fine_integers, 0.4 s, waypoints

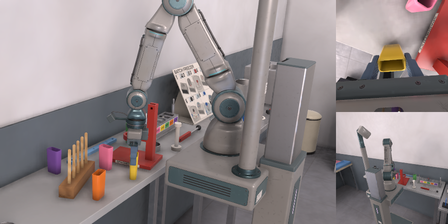R 337 142 74, 1 0 -100, 48 -87 1, 51. Base. Camera -437 1356 701, 45 -84 -30, -87 -49 7
33692,14154,7447,30371,7856,73,5143,0,0,0

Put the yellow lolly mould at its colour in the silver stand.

33709,14085,11202,30373,7854,69,4800,-8,0,5
